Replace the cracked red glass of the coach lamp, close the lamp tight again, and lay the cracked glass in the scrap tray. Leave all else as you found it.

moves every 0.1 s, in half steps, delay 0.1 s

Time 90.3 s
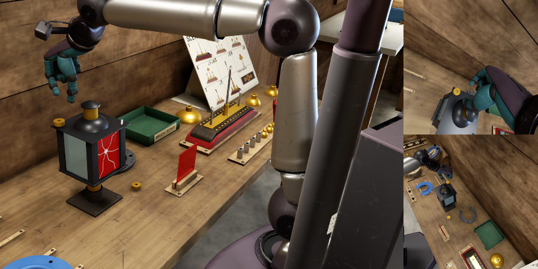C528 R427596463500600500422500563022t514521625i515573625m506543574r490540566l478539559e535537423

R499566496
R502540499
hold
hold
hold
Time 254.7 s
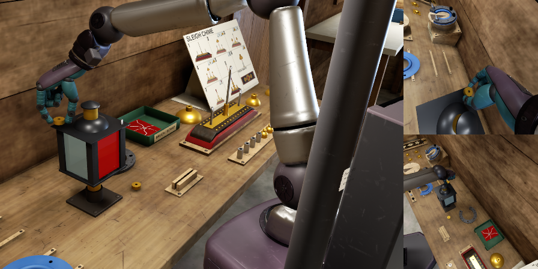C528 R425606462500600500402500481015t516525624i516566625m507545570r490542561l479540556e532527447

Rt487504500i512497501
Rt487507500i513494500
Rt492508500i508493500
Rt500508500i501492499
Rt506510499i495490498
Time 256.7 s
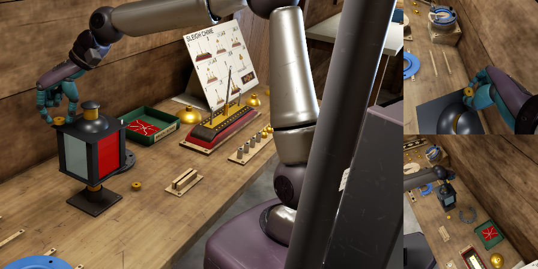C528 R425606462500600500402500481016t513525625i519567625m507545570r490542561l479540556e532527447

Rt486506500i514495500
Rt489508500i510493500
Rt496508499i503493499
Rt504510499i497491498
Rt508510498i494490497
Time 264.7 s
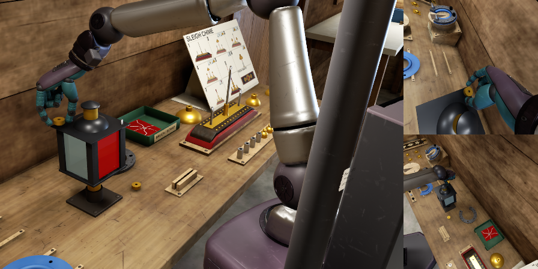C528 R425606462500600500402500481011t504528625i528564625m507545570r490542561l479540556e532527447

Rt500509499i501492499
Rt506510499i495490498
Rt508510499i494490498
Rt509507500i495493498
Rt509506499
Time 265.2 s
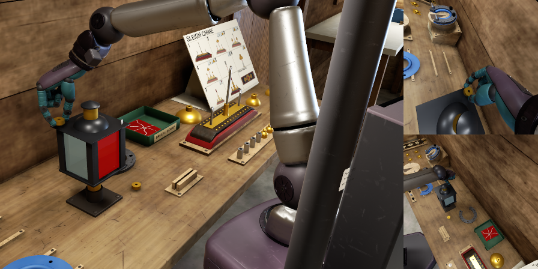C528 R425606462500600500402500481002t503533625i527557625m507545570r490542561l479540556e532527447

Rt510506499i496494497
Rt511506498i495494497
Rt511507498i494494497
Rt512508498i494493497
Ri494492497
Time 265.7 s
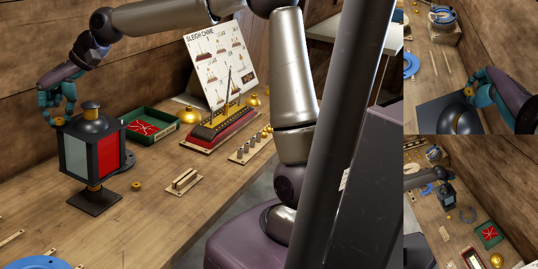C528 R425606462500600500402500481008t508530625i521561625m507545570r490542561l479540556e532527447

Rt510510497
Rt509511497
Rt504500500i498502500
Rt502497500i499505500
Rt500497500i500505500
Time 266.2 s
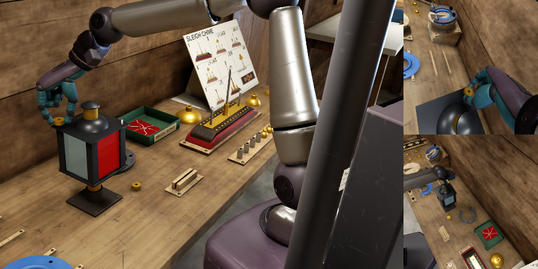C528 R425606462500600500402500481012t516527625i516564625m507545570r490542561l479540556e532527447

Rt495498499i505502499
Rt489501500i510499500
Rt486505500i513495500
Rt489507500i510493500
Rt497508499i504492499
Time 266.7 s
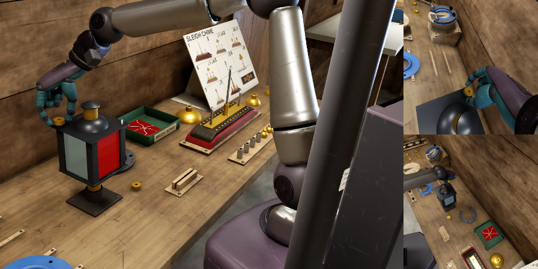C528 R425606462500600500402500481009t502529625i529562625m507545570r490542561l479540556e532527447

Rt504510499i497491498
Rt508511499i494490498
Rt509507500
Ri496494498
Rt509506499i496494498
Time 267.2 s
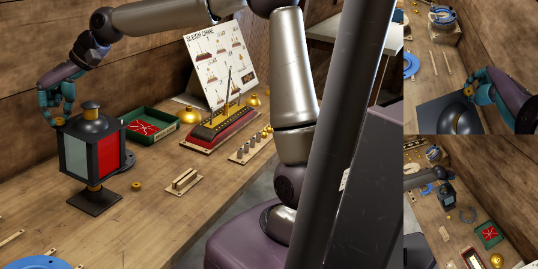C528 R425606462500600500402500481003t503533625i527557625m507545570r490542561l479540556e532527447

Rt510506498i495494497
Rt511507498i494494497
Rt511508498i494494497
Rt511509498i494493497
Rt510510497i495492497
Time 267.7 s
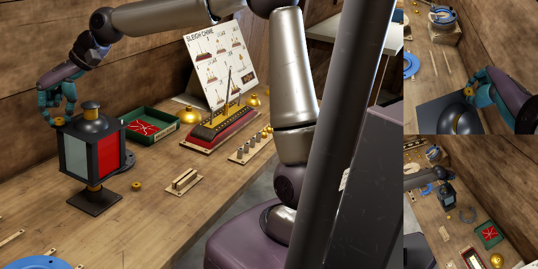C528 R425606462500600499402500481009t510529625i519562625m507545570r490542561l479540556e532527447

Rt510511497
Rt505500500i498501500
Rt503498500i499504500
Rt501496499i499505500
Rt498497499i503503500
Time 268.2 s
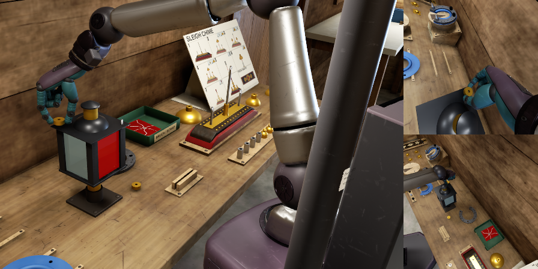C528 R425606462500600500402500481014t516526625i516566625m507545570r490542561l479540556e532527447

Rt491500500i508500500
Rt487504500i513496500
Rt486507500i512494500
Rt493508500i506493500
Rt501509500i499491499
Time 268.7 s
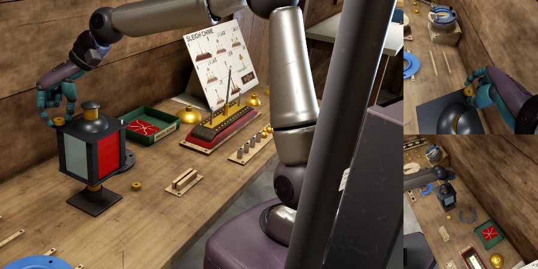C528 R425606462500600500402500481007t500531625i530561626m507545570r490542561l479540556e532527447

Rt508511499i495489497
Rt508510499i494490497
Rt509506499i496493498
Rt509506499i496494498
Rt510506498i495494497
Rt510506498i494494497
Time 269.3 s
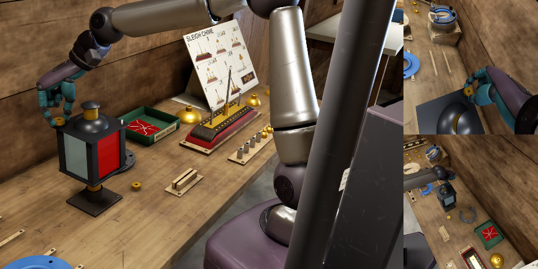C528 R425606462500600500402500481004t504533625i526558625m507545570r490542561l479540556e532527447

Rt511507498i494494497
Rt511508498i494493497
Rt511509498i495492497
Rt510511497i496491497
Ri498491497
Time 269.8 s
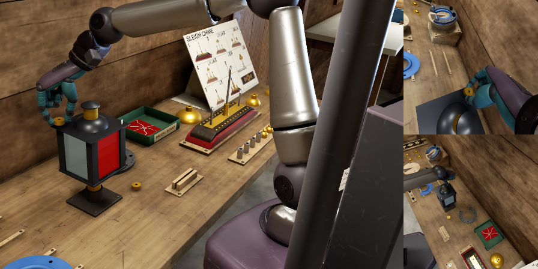C528 R425606462500600499402500481010t513528625i517562625m507545570r490542561l479540556e532527447

Rt503499500i498502500
Rt502496500i499505500
Rt500497500i502504500
Rt494499500i506502500
Rt488503500i511498500
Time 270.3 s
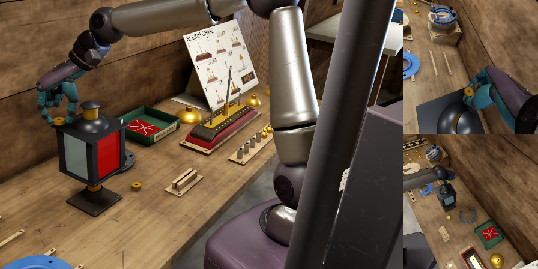C528 R425606462500600500402500481015t515525625i516566625m507545570r490542561l479540556e532527447

Rt486506500i513494500
Rt490507499i509493499
Rt498508499i502492499
Rt505510499i496491498
Rt508510499i494490498
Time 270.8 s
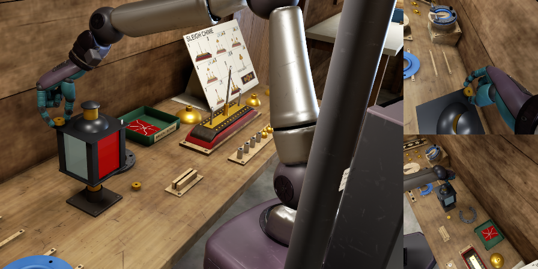C528 R425606462500600500402500481003t501533624i529558625m507545570r490542561l479540556e532527447

Rt509507500i495493498
hold
Rt510506499i496494497
Ri495494497
Rt511507498i494494497
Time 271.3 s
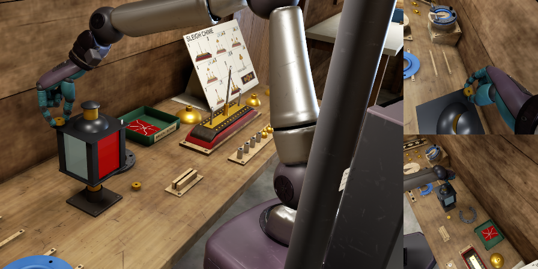C528 R425606462500600500402500481005t505532625i525559625m507545570r490542561l479540556e532527447

Rt512508498i494493497
Rt512509497i495493497
Rt511510497i496492497
Rt509511497i497491497
Rt504500500i497501500
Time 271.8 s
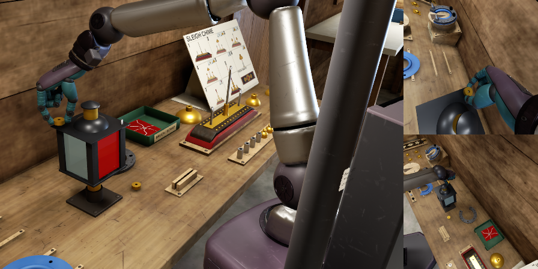C528 R425606462500600500402500481010t513528625i517562625m507545570r490542561l479540556e532527447

Rt502497500i499504500
Rt501496500i500505500
Rt496498500i504503500
Rt490501500i509499500
Rt486505500i513495500
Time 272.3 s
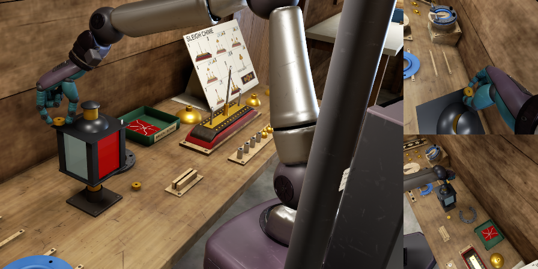C528 R425606462500600500402500481016t512525625i520567625m507545570r490542561l479540556e532527447

Rt488507499i512493499
Rt495508499i505493499
Rt503509499i498491498
Rt507510499i494490498
Rt509507500
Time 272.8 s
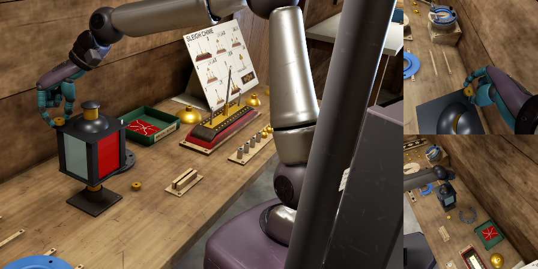C528 R425606462500600500402500481002t502534624i529557625m507545570r490542561l479540556e532527447

Ri496493498
Rt509507499i496494498
Rt510507498i495494497
Rt511507498i494494497
Rt511507498i493494497
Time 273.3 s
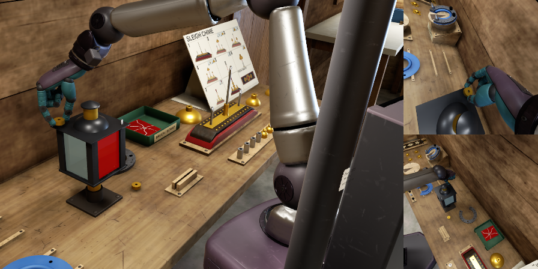C528 R425606462500600500402500481005t506531625i525559625m507545570r490542561l479540556e532527447

Rt512508498i494493497
Ri495492497
Rt510511497i497491497
Rt505501499i497501500
Rt503498499i498503500
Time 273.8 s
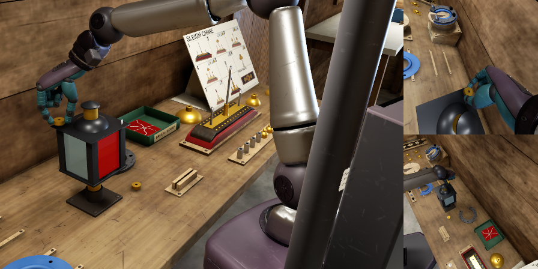C528 R425606462500600500402500481011t515528625i516563625m507545570r490542561l479540556e532527447

Rt501496500i499505500
Rt498497500i502503500
Rt492499500i507501500
Rt487504500i512497500
Rt486507500i513494500
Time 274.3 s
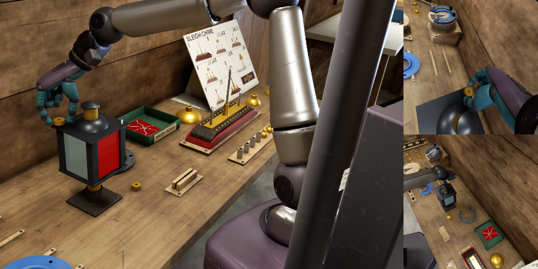C528 R425606462500600500402500481015t508525625i523566625m507545570r490542561l479540556e532527447

Rt492508500i508493500
Rt500509500i501492499
Rt506510499i495490498
Rt508510499i494490497
Rt509506499i495493498
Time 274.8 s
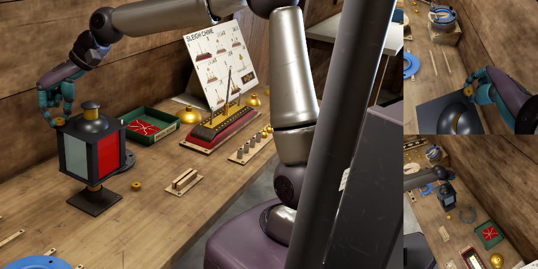C528 R425606462500600500402500481002t502534625i528557625m507545570r490542561l479540556e532527447

Rt509506499i496494498
Rt510506499i496494498
Rt510506498i495494497
Rt511507498i494494497
Rt512508498i494493497
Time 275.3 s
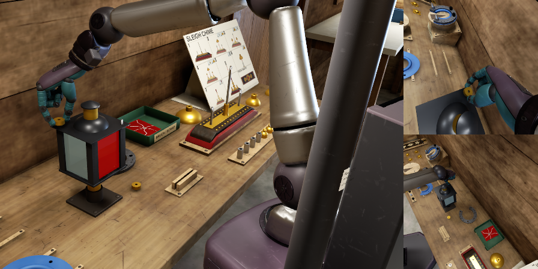C528 R425606462500600499402500481008t507530625i522561625m507545570r490542561l479540556e532527447

Rt511509498i495492497
Rt510510497i496492497
hold
Rt504500500i498502500
Rt502497500i499505500
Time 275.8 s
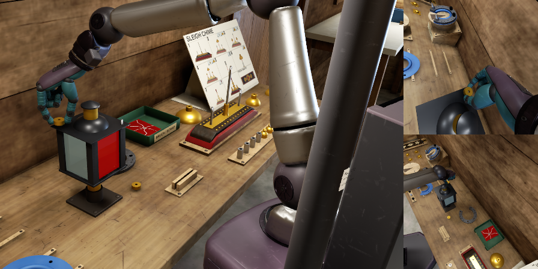C528 R425606462500600500402500481011t515528625i516563625m507545570r490542561l479540556e532527447

Rt500496500
Rt495498500i505502500
R504500501t489501500i510498500
Rt486506500i513495500
Rt489508499i510493499
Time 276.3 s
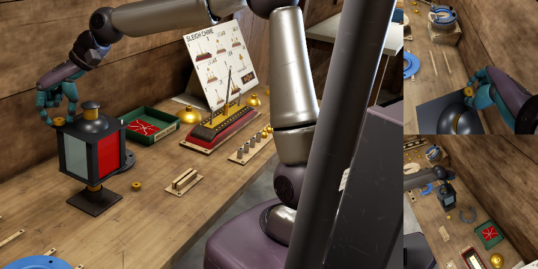C528 R425606462500600500402500481013t505527625i526565626m507545570r490542561l479540556e532527447

Rt497508499i504493499
R502498499t504509499i497491498
Rt508510499i494490498
Rt509507500
Ri496493498
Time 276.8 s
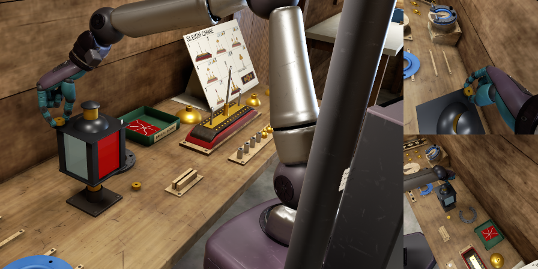C528 R425606462500600500402500481002t503534625i527557625m507545570r490542561l479540556e532527447

Rt509506499i496494497
Rt510506498i495494497
Rt511506498i494494497
Rt511507498i494494497
Rt511508498i494493497
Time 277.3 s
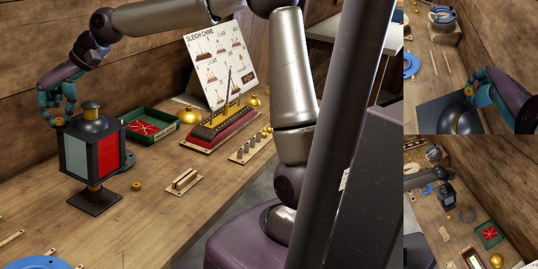C528 R425606462500600500402500481008t508530625i522561625m507545570r490542561l479540556e532527447

Rt510510497i495492497
Rt510511497
Rt505500500i498501500
Rt503497500i499504500
Rt501496500i499504500
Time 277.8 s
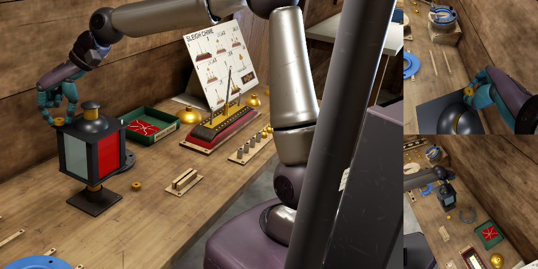C528 R425606462500600500402500481012t516527625i516564625m507545570r490542561l479540556e532527447

Rt497497500i503503500
Rt491500500i508500500
Rt486504500i513496500
Rt487507500i512494500
Rt493508499i506493499
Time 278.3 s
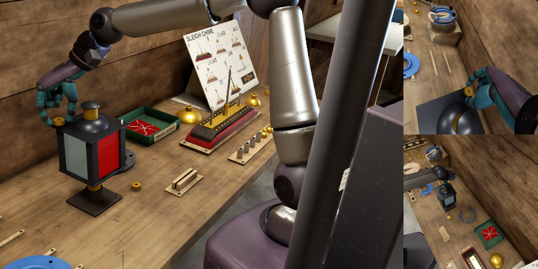C528 R425606462500600500402500481009t501529625i530562625m507545570r490542561l479540556e532527447

Rt501509499i499492499
Rt507511499i495490498
Rt508510499i494490498
Rt509506500i496493498
Rt509506499i496494497
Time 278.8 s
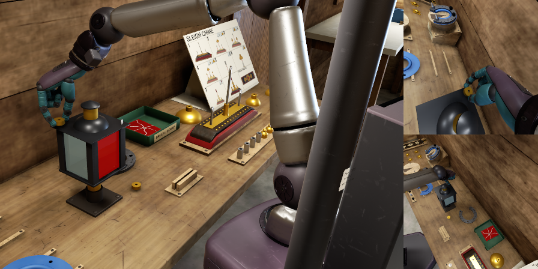C528 R425606462500600500402500481002t503534625i527557626m507545570r490542561l479540556e532527447

Rt510506499i496494497
Rt510506498i494494497
Rt511507498i494494497
Rt512508498i494493497
Rt511509497i495492497
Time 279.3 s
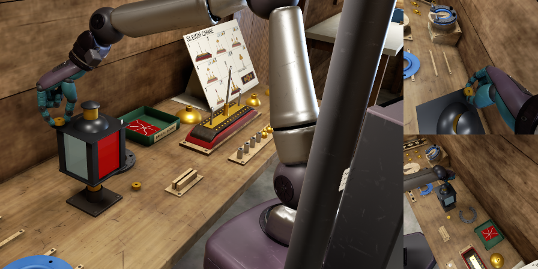C528 R425606462500600500402500481009t510529625i520562625m507545570r490542561l479540556e532527447

Rt510510497i496491497
Rt508511497
Rt503499500i498502500
Rt502496500i499505500
Rt499496500i501504500
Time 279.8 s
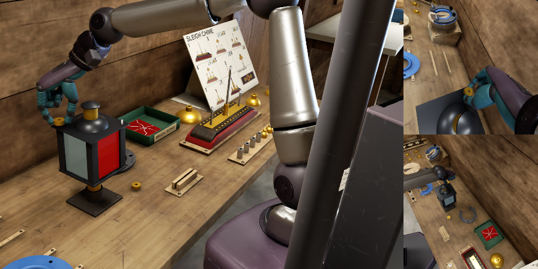C528 R425606462500600500402500481013t516527625i515565625m507545570r490542561l479540556e532527447

Rt494499500i506502500
Rt488503500i511498500
Rt486506500i513494500
Rt490507500i509493500
Rt498508499i502492499
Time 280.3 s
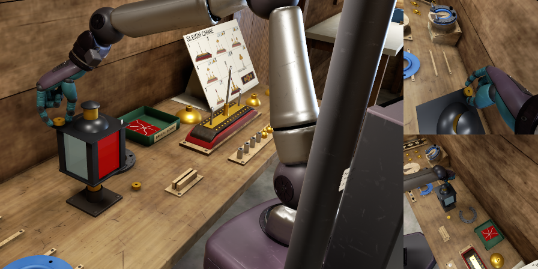C528 R425606462500600500402500481008t501530625i530562625m507545570r490542561l479540556e532527447

Rt505510499i496491498
Rt508511498i494490497
Rt509507500i495493498
hold
Rt510506499i496494497
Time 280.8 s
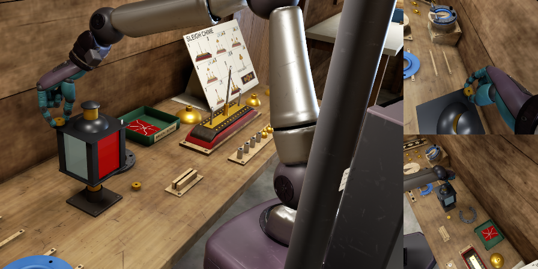C528 R425606462500600500402500481003t503533625i527558625m507545570r490542561l479540556e532527447

Rt510506498i495494497
Rt511507498i494494497
Rt511508498i494493497
Rt511509497i495492497
Rt511510497i496491497
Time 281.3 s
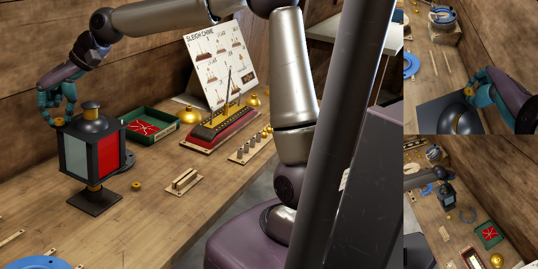C528 R425606462500600500402500481009t510529625i519562625m507545570r490542561l479540556e532527447

hold
Rt504500500i498501500
Rt502497500i499504500
Rt501496500i500505500
Rt497498500i504503500
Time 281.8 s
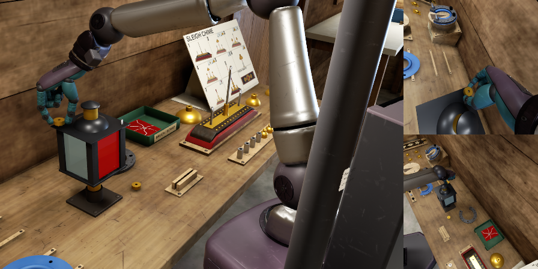C528 R425606462500600500402500481014t516526625i516566625m507545570r490542561l479540556e532527447

Rt490501500i509499500
Rt486505500i513495500
Rt487507500i511493500
Rt495508499i505493499
Rt503509499i498491498
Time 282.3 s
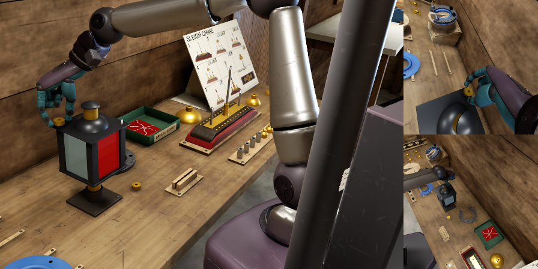C528 R425606462500600500402500481004t501533625i530559625m507545570r490542561l479540556e532527447

Rt508511499i494490498
Rt509507499
Rt509506499
Rt509506499i496494497
Rt510506499i495494497
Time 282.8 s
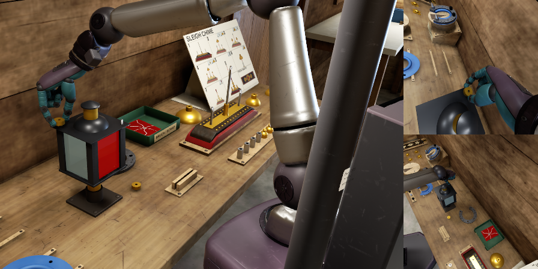C528 R425606462500600499402500481004t504533625i527558625m507545570r490542561l479540556e532527447

Rt510507499i494494497
Rt511507498i494494497
Rt511508498i494493497
Rt511509497i495492497
Rt510511497i496491497
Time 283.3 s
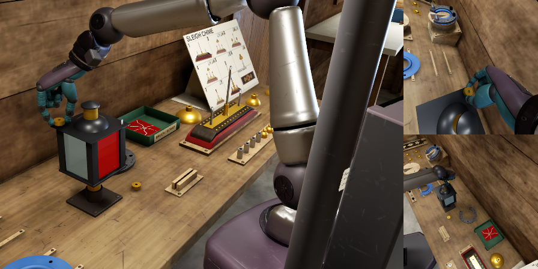C528 R425606462500600499402500481010t511529625i518562625m507545570r490542561l479540556e532527447

Rt505501500i497501500
Rt503498500i499503500
Rt502496500i500505500
Rt499497499i502503499
Rt492499500i507501500
